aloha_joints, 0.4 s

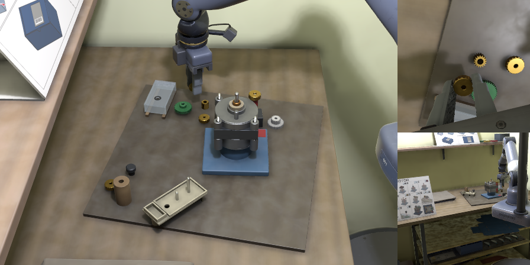R joints 44 57 62 0 60 -48, 471 -395 60, 0 0 -100, -7 100 0, 24. Torso joints 476. Camera 823 742 942, -23 -72 -65, -95 32 -2
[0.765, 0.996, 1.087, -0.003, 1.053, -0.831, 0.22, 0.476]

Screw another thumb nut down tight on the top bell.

[0.681, 0.838, 1.214, -0.005, 1.091, -1.324, 0.01, 0.476]
